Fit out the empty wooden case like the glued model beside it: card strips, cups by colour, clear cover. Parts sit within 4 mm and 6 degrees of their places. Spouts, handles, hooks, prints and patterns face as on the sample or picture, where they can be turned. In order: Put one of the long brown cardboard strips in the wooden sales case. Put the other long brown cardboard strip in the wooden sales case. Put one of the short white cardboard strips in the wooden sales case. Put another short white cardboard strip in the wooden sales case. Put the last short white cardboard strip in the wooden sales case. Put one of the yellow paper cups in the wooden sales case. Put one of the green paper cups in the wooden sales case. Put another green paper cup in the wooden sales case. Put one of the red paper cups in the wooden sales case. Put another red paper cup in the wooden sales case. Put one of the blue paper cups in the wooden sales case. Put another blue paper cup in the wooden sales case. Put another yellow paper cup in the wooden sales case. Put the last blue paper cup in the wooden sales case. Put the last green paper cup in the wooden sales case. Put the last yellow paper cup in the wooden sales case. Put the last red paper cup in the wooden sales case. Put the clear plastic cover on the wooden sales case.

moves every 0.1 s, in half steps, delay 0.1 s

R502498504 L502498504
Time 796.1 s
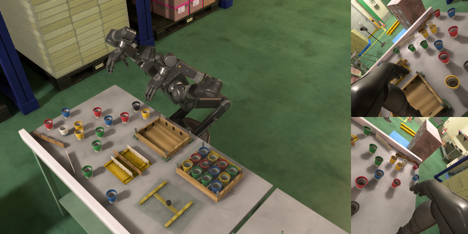C542 R402789688500600500418500443096t515488623i521606624m504606625r487607622l472604602e386777762 L460796631500600500582500558096t515512623i521394624m504394625r487393622l472396602e543795642

hold
Ri501500500r500489501l500498501
Ri502500500m501500500r500458494l502476507
R499498503m502500500r502437467l506446496 L499496503
Rm502500500r503451448l507440468
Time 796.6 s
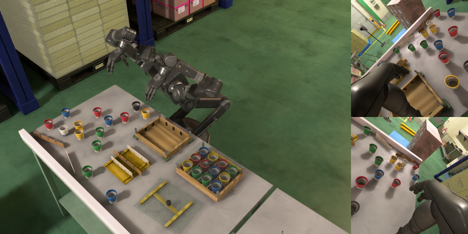C542 R402789688500600500418500443096t515488623i523605624m505606625r487574619l473587608e386776762 L460796631500600500582500558096t515512623i521394624m504394625r487393622l472396602e543795642

Ri501500500l505464455
Rl501491466
Rl500501485
Rr500501495
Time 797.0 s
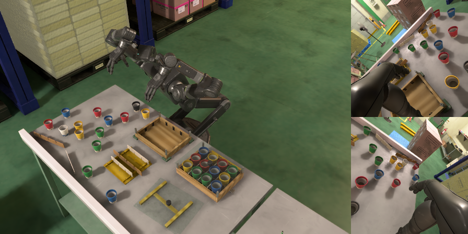C542 R402789688500600500418500443096t515488623i524605624m506606625r490539571l479538563e386777762 L460796631500600500582500558096t515512623i521394624m504394625r487393622l472396602e543795642

R502494505l500500497 L502494504
R505484506498500501500e502490499 L504484505498500501500e507486506
R508470508e504478498 L506470508e513468510
R508456508e507462501 L508456508e518450516
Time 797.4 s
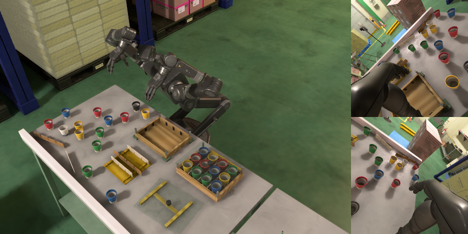C542 R402787688500600500418500443096t515488623i524605624m506606625r490540566l478539560e386776762 L460795631500600500582500557096t515512623i521394624m504394625r487393622l472396602e543794642

R506448508499500503500e510454502 L506450508498500501500e516438517
R502440505e514450502 L504442505e514430518
R502438504e517446503 L500436504e513426518
R499442503e516446506 L501440502e512430517
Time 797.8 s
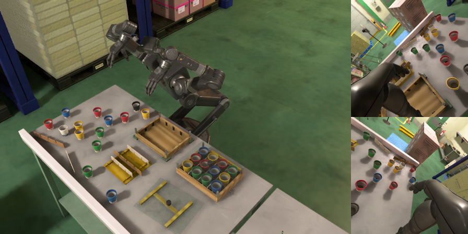C542 R404777689499600499418498443096t515488623i524605624m506606625r490540566l478539559e388768763 L462785632499600499582501557096t515512623i521394624m504394625r487393622l472396602e546783645

R499450503e514450507 L499448503e513434514
R499452503e511452506 L501452502e512438512
R501452502e511452506 L499452503e513440510
R501452502e511450506 L501450502e511440510
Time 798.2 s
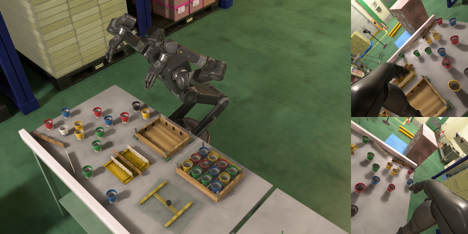C542 R404767689499600500418499443096t515488623i524605624m506606625r490540566l478539559e391758765 L462775632499600499582501557096t515512623i521394624m504394625r487393622l472396602e548770648

R501450502e512450508 L499450503e509438511
R499452503e512452508 L499452503e509440511
R497454503e511454506 L499454503e509442509
R496456502e511454504 L499454503e509444509
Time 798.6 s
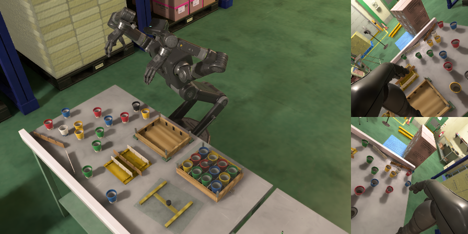C542 R404758689499600499418499443096t515488623i524605624m506606625r490540566l478539559e394749766 L461766632499600499582501557096t515512623i521394624m504394625r487393622l472396602e550758651

R498454501e511454504 L498454501e508444508
R498454501e511454504 L498452501e506442508
R499454503e511454504 L498452501e505442506
R496450502e512452503 L498450501e503442507
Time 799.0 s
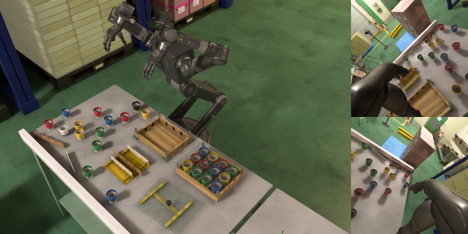C542 R403750688499600499418499443096t515488623i524605624m506606625r490540566l478539559e395741767 L461758632499600499582501557096t515512623i521394624m504394625r487393622l472396602e551747652

R498454501499500498500e512454503 L496452502e503444507
R498456501e510456502 L496456502500500500500e502448505
R498458501e509458500 L496456502e502448505
R496456502500500500500e509456500 L496456502e502448504
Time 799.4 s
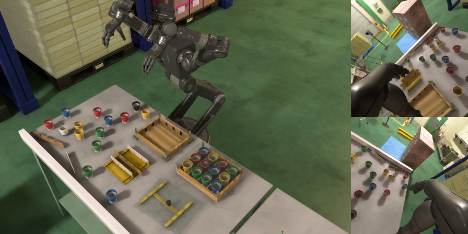C542 R403742688500600499418499443096t515488623i524605624m506606625r490540566l478539559e397732768 L461750631499600499582501557096t515512623i521394624m504394625r487393622l472396602e551737654

R496458500e509456500 L498456501500500500500e502448504
R496462502502500499500e505458502 L498462501502500499500e503450501
R496472500e501464502 L496470500e504456498
R496482500e498476501 L496480500e501472497
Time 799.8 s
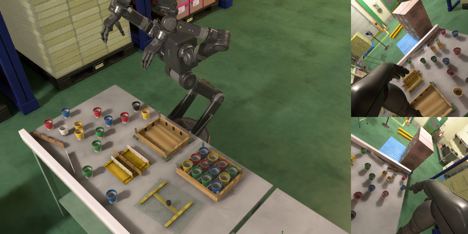C542 R403734688500600500418500443096t515488623i524605624m506606625r490540566l478539559e399724768 L461742631500600500582500557096t515512623i521394624m504394625r487393622l472396602e552727654

Re497492499 L496492500
R496498502
hold
hold
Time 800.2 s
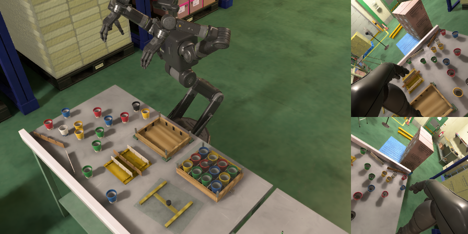C542 R402733688500600500418500443096t515488623i524605624m506606625r490540566l478539559e398722768 L460741631500600500582500557096t515512623i521394624m504394625r487393622l472396602e552723654

hold
R495500509t500504501i500493501m500496500 L492502486500506500500
R489504516t500510501i500487501m500490500e497494519 L480510465500514500500
R479510527t500511501i500486500m500488500e490494537 L465522437500524500500
R470516535t500513500i500489500m500488500e482498548 L454530417500530500500
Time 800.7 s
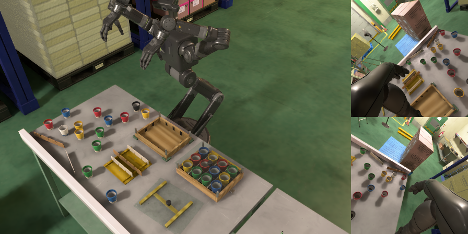C542 R402734689500600500418500443092t515493624i524597626m506601625r490540566l478539559e398722769 L459742628500600500584500554096t515512623i521394624m504394625r487393622l472396602e550724652

R458522549t500512500i500488500m500488500 L451538404500534500500
R452528559t500512500i500487500m500488500 L452542401498536501500
R444532566t500513500i500488500m500488500 L455548404498536501500
R440534573t500511500i500488500m500488500 L461554408498536501500
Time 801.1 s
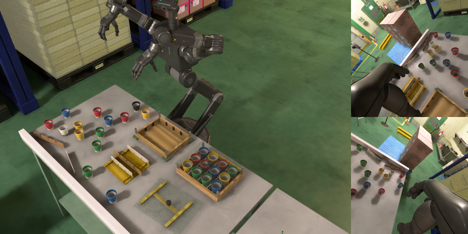C542 R395738696500600500418500443060t515508624i524581625m506585625r490540566l478539559e392723779 L450749611500600501593500536096t515512623i521394624m504394625r487393622l472396602e541728644

R438534578t500510500i500488500m500488500 L475568419498536501500
R437538581t500509500i500488500m500488500 L493580435498538501500
R436538583t500510500i500495500m500488500 L523588472498538501500
R436540583t500510500i500496500m500495500 L549586511500536500500
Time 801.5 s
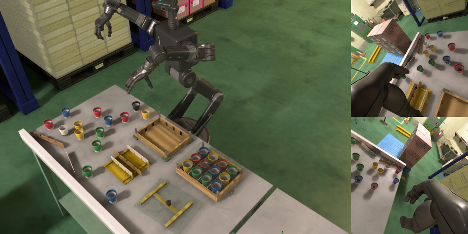C542 R383745710500600500418500443031t515522624i524565626m506570626r490540566l478539559e385730794 L445762595500600500599500513096t515512623i521394624m504394625r487393622l472396602e531735636

R437536581t500504500m500495500 L568574549500536500500
R441536579t500504500i500498500 L574562568500536500500
R445532573t500504499i500497499m500497499 L573550579498538501500
R448532565t501513496i499493498m500493497r500501498l501501498 L572546582500536500500
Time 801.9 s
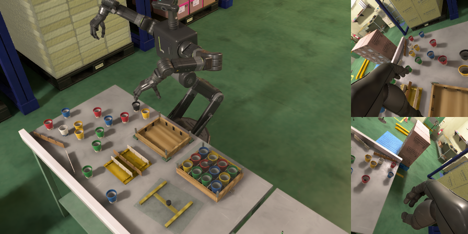C542 R372752724500600500418500443017t515530625i524561626m506562626r490540566l478539559e380739809 L455776600500600500599500489096t515512623i521394624m504394625r487393622l472396602e543747633

R453526556t500502500i500499500m500499500r500501500l501500500 L571542585500536500500
R461522546t500506498i499497499m500497499r500500499l500500499 L569538581501534497500
R472514535t499495502i500504501m500503501r500500501l500500501e504516533 L556530567501528497500
R482510523m500503501e503510523 L541522547501522497500
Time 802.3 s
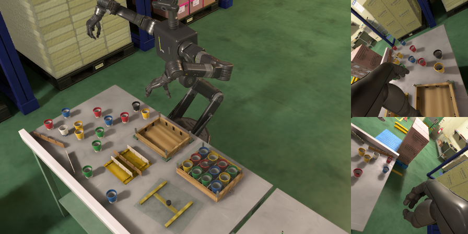C542 R363758735500600500418500443006t516537623i523557625m506558624r490541565l479539559e379746819 L469785615499600499594500467096t515512623i521394624m504394625r487393622l472396602e556764634

Rr500500501e504502514 L520512526
L508504512
hold
L501498502500500500500
